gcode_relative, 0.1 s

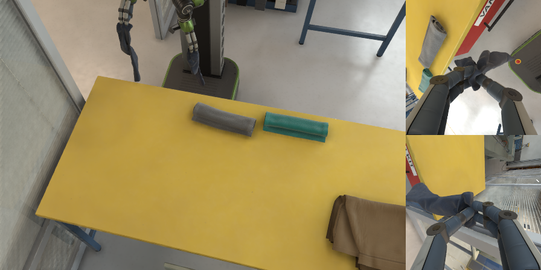R 356 -209 1106, 86 -2 -51, 51 0 86, 0, tips 0 -7 145, 12 6 147, -12 6 147. L 301 68 940, 40 32 -86, -71 -47 -52, 0, tips 0 10 145, 12 -5 147, -12 -5 147. Base. Camera 1448 435 2328, -45 -14 -88, -23 97 -3

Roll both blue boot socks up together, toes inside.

T1 G91 G1 X0.7 Y0.8 Z8.3 A0.2 B-1.0 C0.2 S0.0
T2 G91 G1 X4.3 Y2.8 Z11.6 A0.7 B-1.2 C-0.8 S0.0
